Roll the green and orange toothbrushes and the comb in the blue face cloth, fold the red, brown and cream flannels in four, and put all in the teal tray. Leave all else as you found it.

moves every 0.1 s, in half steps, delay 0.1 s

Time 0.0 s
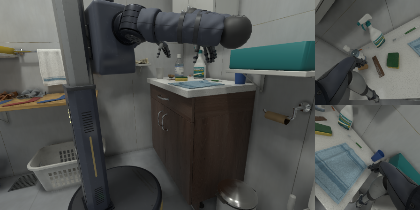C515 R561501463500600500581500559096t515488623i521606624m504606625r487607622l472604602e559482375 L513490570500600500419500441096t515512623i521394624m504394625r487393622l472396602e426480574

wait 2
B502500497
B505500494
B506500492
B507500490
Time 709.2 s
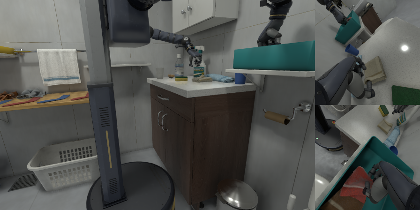C515 R626496428514590458471545585001t517535606i519557606m506545563r490543556l478542551e571447378 L570512546509599505452500588024t517480606i516425608m506457574r490460566l478461559e483442582

R495518514509500501500
R496518512509500504500
R496518512509500504500
R495520511510500503500
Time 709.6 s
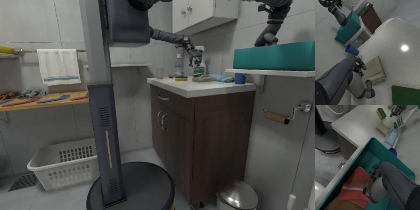C515 R625500431512592463470538587001t517535606i519557606m506545563r490543556l478542551e571449378 L570512546509599505452500588024t517480606i516425608m506457574r490460566l478461559e483442582

R496520509512500504500
R497520508514500505500
R498522506514500505500
R499520504513500502500
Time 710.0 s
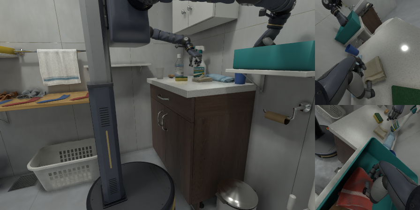C515 R624506434508596474469528591000t517535606i519557606m506545563r490543556l478542551e570453377 L570512546509599505452500588024t517480606i516425608m506457574r490460566l478461559e483442582

R498518503512500504500
R498516503512500504500
R499512502
R500508500504500501500
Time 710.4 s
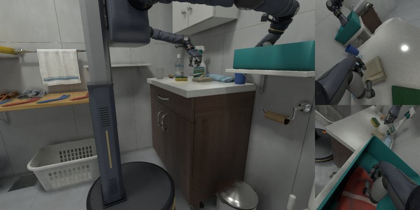C515 R624509435506598481469520593000t517536606i519557606m506545563r490543556l478542551e569455377 L570512546509599505452500588024t517480606i516425608m506457574r490460566l478461559e483442582

hold
hold
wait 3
R501504498
R500504500t502510495
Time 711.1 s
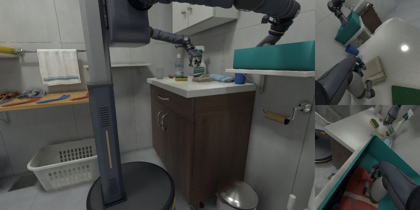C515 R624510435506598482468519593000t517536606i519557606m506545563r490543556l478542551e569456376 L570512546509599505452500588024t517480606i516425608m506457574r490460566l478461559e483442582

R498504503t501504498i501498498m500500502r500499502l500500501
R496502505t500493502i499510501m500499507r500499503l501498503
R498502506t499484501i498518501m500499507r500498508l501498507
R497502508t499483501i497518501m500500507r500499505
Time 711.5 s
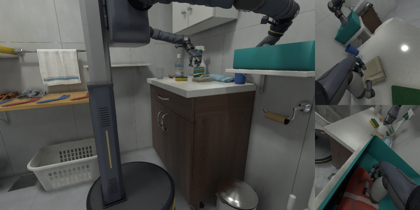C515 R623510436506598482468519593011t517529607i518566607m506544569r490541560l479540555e569456377 L570512546509599505452500588024t517480606i516425608m506457574r490460566l478461559e483442582

R498500506t498485500i498512500m500500506l500499504
R498500506t499490499i499504500r500500502l500500502
R498500506t500493499
R497500508i500499500r500500502
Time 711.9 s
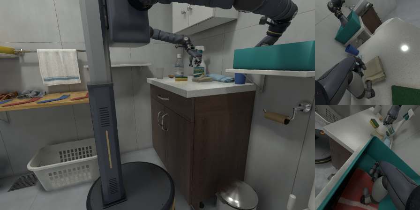C515 R623510437506598482468519593030t515516607i516578608m506544574r490540564l478539559e569456377 L570512546509599505452500588024t517480606i516425608m506457574r490460566l478461559e483442582

R497500508r500500502
R497500508
R496500509t500499498
R496498509t500500498
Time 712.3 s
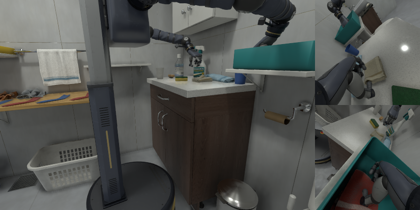C515 R622510439506598482469519593031t516514607i516577608m506544574r490540566l479539559e569456378 L570512546509599505452500588024t517480606i516425608m506457574r490460566l478461559e483442582

R498496506t501500497
R499490504502500501500t501500497
R499482504503500502500t500500497
R499474504503500502500t500502499i500498500
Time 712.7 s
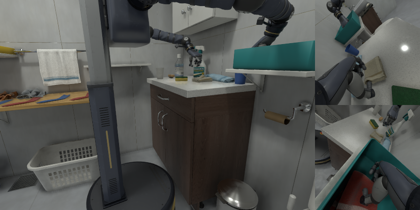C515 R622509440506598483468518593029t517517607i516577608m506544574r490540566l479539559e569456378 L570512546509599505452500588024t517480606i516425608m506457574r490460566l478461559e483442582

R499468504506500502500m500500499e502486497
R498464503506500502500t500505499i501494498m500500497r500500498l500500499e502482494
R498462503506502502500t500501500i500499499m500499500r501500500l501500500
R499464502t500504500i500496499m500500499r500500499l500500499
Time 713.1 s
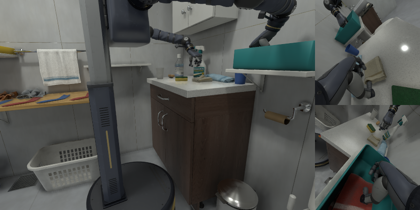C515 R621501442504599487468513594022t516521606i517572606m506543573r490540565l479539559e570453377 L570512546509599505452500588024t517480606i516425608m506457574r490460566l478461559e483442582

R500462500506500502500t500499501i500502501m500500502r500500501l500500501
R499462502506500502500
R499464502505502504500m500500501
R499462502506502502500
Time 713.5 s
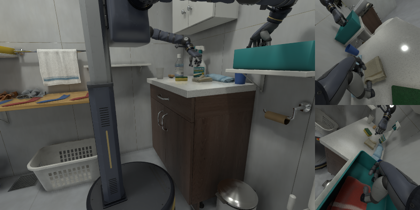C515 R621494442503600491469510594023t516520606i517574607m506543574r490540566l478539559e570451377 L570512546509599505452500588024t517480606i516425608m506457574r490460566l478461559e483442582

R499462502504500501500t500499500
R499464502504500501500
R500466503505500504500
R500472500503500502500
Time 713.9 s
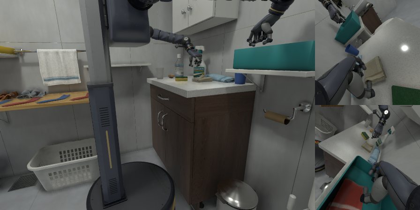C515 R621485442501600495469505595025t516519607i517574607m506543574r490540566l478539560e570448377 L570512546509599505452500588024t517480606i516425608m506457574r490460566l478461559e483442582

R499480502502500501500
R500488500
R500494500
hold
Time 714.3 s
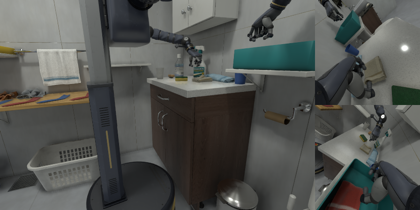C515 R621481443501600496469504595025t516519607i517574607m506543574r490540566l478539560e570447377 L570512546509599505452500588024t517480606i516425608m506457574r490460566l478461559e483442582

hold
R496500509503500500500 L496496502
R490498520 L489492505500498500500
R483498534 L481486509499496502500
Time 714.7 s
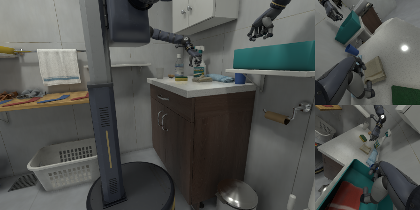C515 R620482444501600497469503595025t516519607i517574607m506543574r490540566l478539560e570448377 L570512547509599505452500588024t517480606i516425608m506457574r490460566l478461559e482442583

R474496550502500501500e507500515 L473480513
R468496565504498501500e506500516 L468476517498496503500
R465498573504498501500 L463474518498494503500
R463502575504498501500 L462472519498494503500
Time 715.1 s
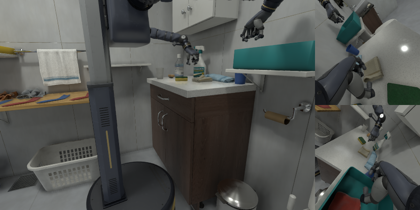C515 R615481456500600499468501595025t516519607i517574607m506543574r490540566l478539560e572448381 L564507549508600504449501586024t517480606i516425608m506457574r490460566l478461559e475439586

R466508574504498501500 L459472520499496504500
R466512574506498502500 L459472520499496504500
R466516574 L459476520498494503500
R467520573504498501500e504510535 L458476521498494503500
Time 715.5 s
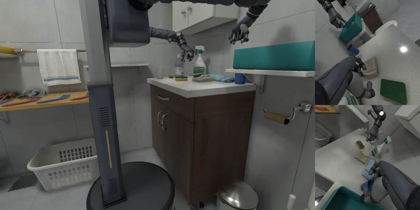C515 R606483475499600502467498594025t516519607i517574607m506543574r490540566l478539560e573451389 L553501554505600503445500584024t517480606i516425608m506457574r490460566l478461559e465436589

R467524573506498502500 L458476521498496503500
R469528571506500502500 L457478518498496503500
R471534571504500501500 L457478518498496503500
R474536567504498501500 L459478520498496503500
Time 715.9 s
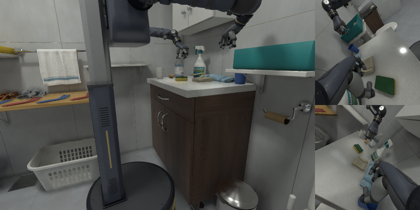C515 R600489489498600505466494594025t516519607i517574607m506543574r490540566l478539560e574455399 L545496558503600502443500582024t517480606i516425608m506457574r490460566l478461559e454435590

R472540566506498502500 L460480518499496504500e460488501
R473546565507498500500 L463482518
R477548560506498499500 L464484516499496502500
R476552557504498501500 L467486515
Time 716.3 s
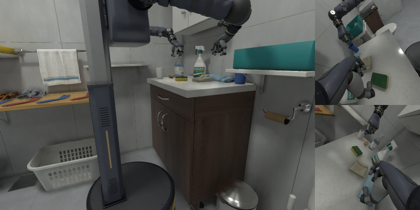C515 R593500505497600509465490593025t516519607i517574607m506543574r490540566l478539560e572461409 L535492562501600501440500580024t517480606i516425608m506457574r490460566l478461559e445433590

R479556554506500502500 L467486515499498502500
R479560549506500502500e488526538 L468488514499498502500
R482562546504500501500 L472490512499498502500
R484566543504498501500 L473490510499498502500
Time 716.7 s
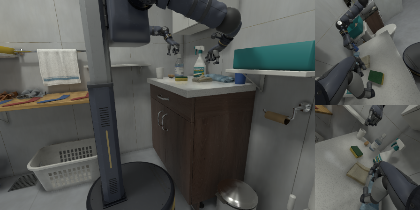C515 R589511515495599512464487592025t516519607i517574607m506543574r490540566l478539560e569467418 L529489565501600500439500579024t517480606i516425608m506457574r490460566l478461559e438434590

R486568539504498501500 L476492510
R487562535504500501500 L479494509500498500500
R489554526 L483494507
R493538517503500500500 L489496505
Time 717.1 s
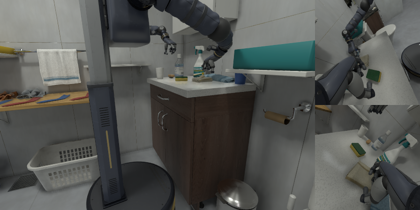C515 R586525524494599515464484592025t516519607i517574607m506543574r490540566l478539560e564473427 L524488567501600500438501578024t517480606i516425608m506457574r490460566l478461559e432434589

R496522509 L493498503
R499510504 L497498500
hold
hold
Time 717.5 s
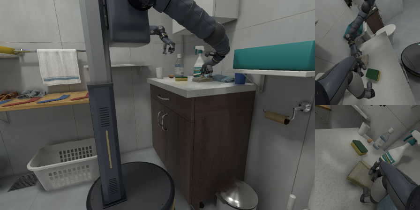C515 R585530526494599516464483592025t516519607i517574607m506543574r490540566l478539560e562475430 L522487568501600500438501578024t517480606i516425608m506457574r490460566l478461559e431434589

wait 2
R500502500
R500504500
R500506500
R498508499
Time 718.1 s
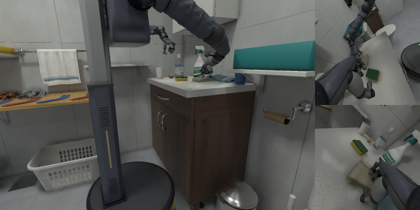C515 R585530526494599516464483592025t516519607i517574607m506543574r490540566l478539560e562475430 L522487568500600500438500578024t517480606i516425608m506457574r490460566l478461559e431434589

R498510499
R500512497
R501512498
R500510500
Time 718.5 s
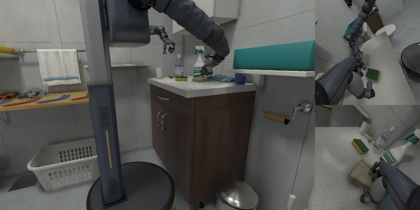C515 R585533526494599516464483592025t516519607i517574607m506543574r490540566l478539560e561476430 L522487568500600500438500578024t517480606i516425608m506457574r490460566l478461559e431434589

R500510500
R498512499
R498512499
R498510499
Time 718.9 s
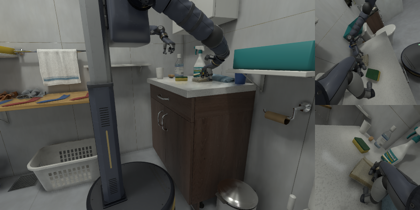C515 R585536526494599516464483592025t516519607i517574607m506543574r490540566l478539560e560477431 L522487568500600500438500578024t517480606i516425608m506457574r490460566l478461559e431434589

R500510500
R500512500
R498512499
R500510497i499501501
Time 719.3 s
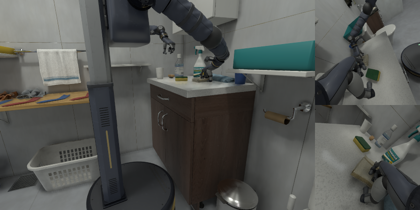C515 R585537526494599516464483592024t516519607i517574607m506543574r490540566l478539560e559478432 L522487568500600500438500578024t517480606i516425608m506457574r490460566l478461559e431434589

R500510497
hold
hold
hold
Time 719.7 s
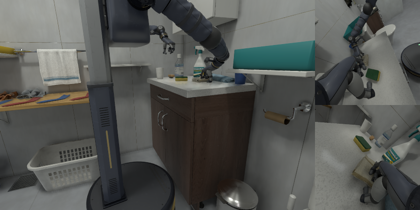C515 R585538526494598517464482591025t516519606i516574607m506543574r490540566l478539560e559478432 L522487568501600500438500578024t517480606i516425608m506457574r490460566l478461559e431434589

R500510497
Ri499501502
hold
hold
Rt501500500
hold
hold
Rm500500501
Ri499501502
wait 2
R500510500t500501500i500499500m500500499
R499510502t500504499i501495499m500500498r500500498l501500499
R499510502t500508499i501492498m500500497r500500497l501500497
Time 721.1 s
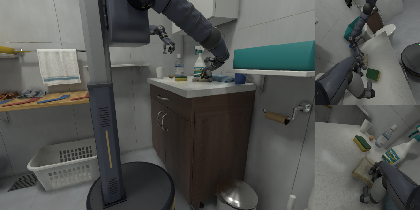C515 R585538526494598517464482591023t517520606i517573606m506543574r490540566l479539559e559478432 L522487568501600500438500578024t517480606i516425608m506457574r490460566l478461559e431434589

R499510502t500510498i501490498m500500497r500500497
R499510502i501493499m500500497r500500497l501500497
Rt501508498i501492499m500500497r500500497l501500498
R498510499m500500497r500500497l500500498
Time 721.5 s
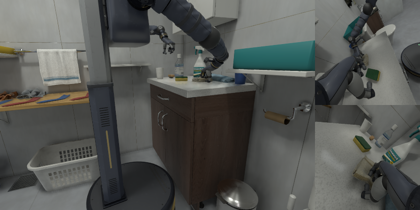C515 R584538527494598517464482591009t517530604i518565604m506544569r490540561l479539555e559478433 L522487568501600500438501578024t517480606i516425608m506457574r490460566l478461559e431434589

R497510500t501506498i501493499m500500497r500500497l500500498
R499510502497500500500t501506498i501493499m500500497l500500498
Rt501506499i501493500m500500497r500501497l500501498
R498510499t501506499i501493500m500500497l500501498
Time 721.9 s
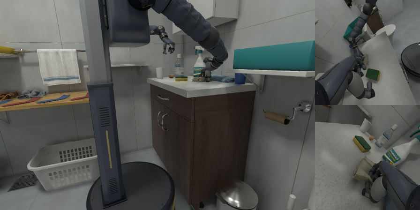C515 R584538528494598516464483592003t518534604i519561604m506544565r490541558l479540553e558477435 L522487568501600500438501578024t517480606i516425608m506457574r490460566l478461559e431434589

R498510499t501506498i501493499m500501498
R498512499t501507498i501492499m500501498r500501499l500501499
Rl500501499
Rt500507498i501492498r499501499
R500512497t500508498i501492498r499501499
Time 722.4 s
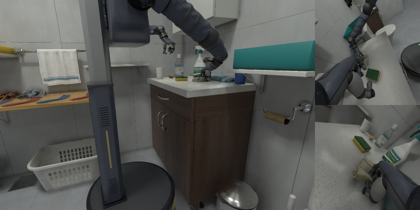C515 R584538529494598516464483592001t518536604i519559605m506545562r490542556l478542551e558477435 L522487568501600500438500578024t517480606i516425608m506457574r490460566l478461559e431434589

R500510497t501508497
Rr500501499
Ri501491497
Rt501508497
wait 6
R501502498
hold
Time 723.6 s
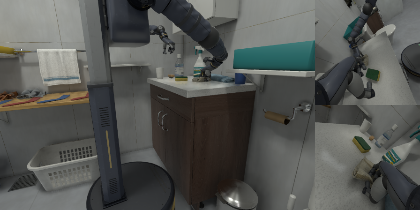C515 R584538529494598516464483592001t518536605i518559606m506545562r490543556l478542551e558477435 L522487568501600500438500578024t517480606i516425608m506457574r490460566l478461559e431434589

R498498499t501509496i502491496
R497488500500498500500
R499478502502498501500i502491496
R499472504504500501500
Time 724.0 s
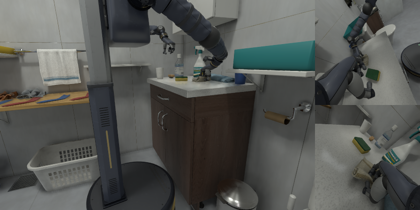C515 R583535529493599516463483591001t518536605i519558607m506545562r490543556l478542551e559476434 L522487568500600500438500578024t517480606i516425608m506457574r490460566l478461559e431434589

R498470506504500501500t501510496
R498470506504500501500i501490495
R498468506506500502500
R498470506505500504500
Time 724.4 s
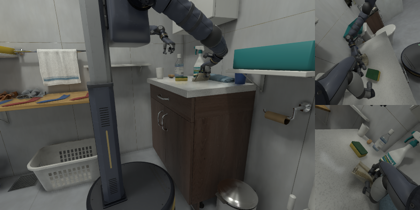C515 R583529530493598519463479591000t518536605i519558607m506545562r490543556l478542551e560476432 L522487568500600500438500578024t517480606i516425608m506457574r490460566l478461559e431434589

R498472506505500504500t501510495
R496470505506500502500
R496470502506500502500
R499470502
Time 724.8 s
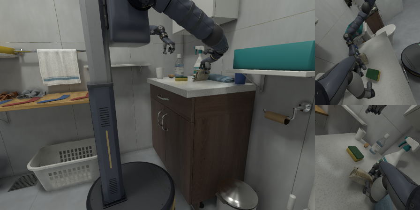C515 R582521532491597524464474590000t517537605i518558608m506545562r490543556l478542551e562475431 L522487568500600500438500578024t517480606i516425608m506457574r490460566l478461559e431434589

R500470500503502502500
R498470499503502502500
R500472497503502502500e509490487
R500470497e511488488
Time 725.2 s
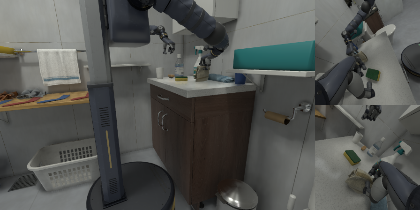C515 R582515532490596526465472589000t517537605i518558608m506545562r490543556l478542551e563473428 L522487568500600500438500578024t517480606i516425608m506457574r490460566l478461559e431434589

R499470494503500500500e509490487
R500472493
R501472491502502501500
R503474490
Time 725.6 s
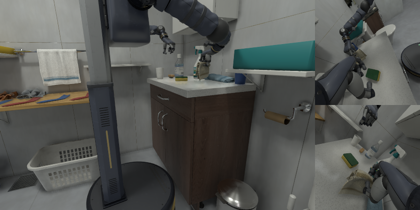C515 R582509531490596527466471589000t517537605i518558608m506545562r490543556l478542551e565471425 L522487568500600500438500578024t517480606i516425608m506457574r490460566l478461559e431434589

R504472488
R502472487502500501500
R503474485
R503474485
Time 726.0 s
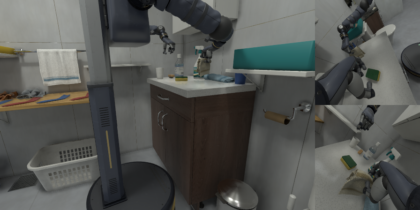C515 R583503527489595528467470589000t517537605i518558608m506545562r490543556l478542551e567470422 L522487568500600500438500578024t517480606i516425608m506457574r490460566l478461559e431434589

R504474488
R503480490500502500500
R501486491
R501490496
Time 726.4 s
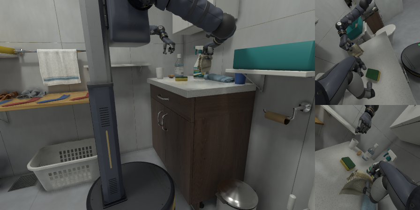C515 R583499525490595528467470590000t517537605i518558608m506545562r490543556l478542551e568468419 L522487568500600500438500578024t517480606i516425608m506457574r490460566l478461559e431434589

hold
hold
hold
hold
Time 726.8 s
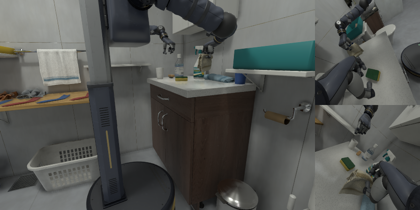C515 R584498525490595528467470590000t517537605i518558608m506545562r490543556l478542551e568468419 L522487568500600500438500578024t517480606i516425608m506457574r490460566l478461559e431434589

hold
hold
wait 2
R501498496
R502494494
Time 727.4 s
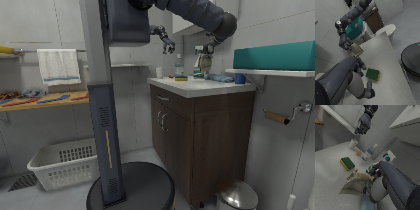C515 R584497525490595528467470590000t517537605i518558608m506545562r490543556l478542551e568468419 L522487568500600500438500578024t517480606i516425608m506457574r490460566l478461559e431434589

R505488489
R506484485
R507478480
R510472475
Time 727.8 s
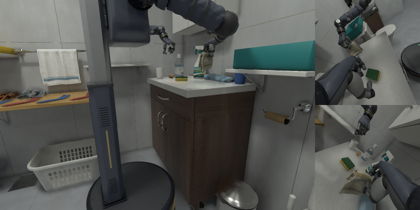C515 R585493521490595528467470590000t517537605i518558608m506545562r490543556l478542551e569467416 L522487568500600500438500578024t517480606i516425608m506457574r490460566l478461559e431434589

R512466469
R513462465e511480468
R515460462500502500500
R516458457
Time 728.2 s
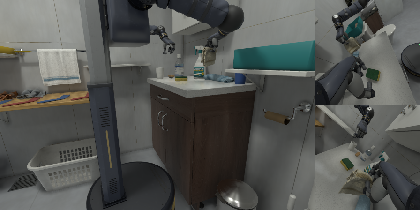C515 R588486514490595529468470590000t517537605i518558608m506545562r490543556l478542551e571463410 L522487568500600500438500578024t517480606i516425608m506457574r490460566l478461559e431434589

R516456457
R519456457
R519458457
R519462457499502502500
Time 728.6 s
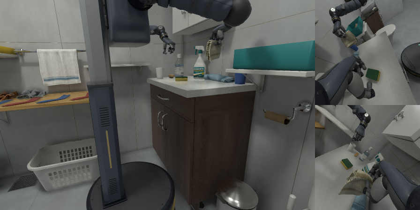C515 R592477505490595529468470590000t517537605i518558608m506545562r490543556l478542551e573459403 L522487568500600500438501578024t517480606i516425608m506457574r490460566l478461559e431434589

R520462455
R518464454
R521464454
R522466452498500499500e502476470
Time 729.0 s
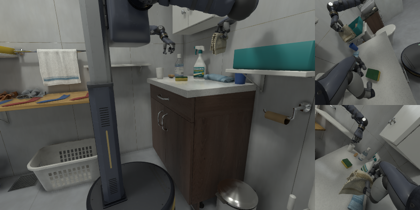C515 R597469495490595529469470590000t517537605i518558608m506545562r490543556l478542551e573456397 L522487568500600500438500578024t517480606i516425608m506457574r490460566l478461559e431434589

R522470452
R522472452497502500500
R523474450
R523474450
